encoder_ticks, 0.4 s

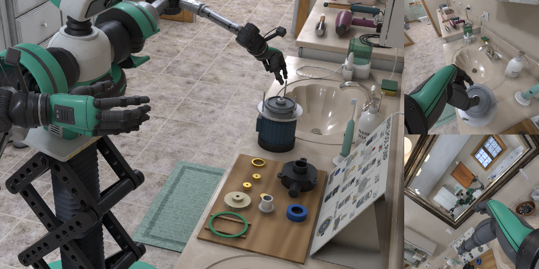R joints 20 51 40 117 -80 67 -111, 426 -334 585, 31 95 -4, 95 -31 6, 96, tips 15 -12 123, 21 106 124, 4 106 125, -13 107 122, -28 104 102. L joints 75 106 -77 120 47 -77 131, 400 572 256, 47 4 -88, 14 -99 2, 19, tips 15 -23 125, 15 -71 125, 6 -43 74, -10 -40 66, -22 -40 59. Torso joints 284. Base. Camera 1015 -1106 1077, -41 75 -51, 87 50 4
2280,2632,2499,3378,1136,2814,780,96,15,-12,123,21,106,124,4,106,125,-13,107,122,-28,104,102,2898,3254,1173,3411,2582,1176,3537,19,15,-23,125,15,-71,125,6,-43,74,-10,-40,66,-22,-40,59,284,0,0,2048

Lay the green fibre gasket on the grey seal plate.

2280,2632,2498,3378,1136,2814,780,96,15,-12,123,21,106,124,4,106,125,-13,107,122,-28,104,102,2900,3254,1179,3410,2587,1171,3531,21,15,-19,125,16,-76,126,6,-44,78,-10,-40,66,-21,-40,58,284,0,0,2048
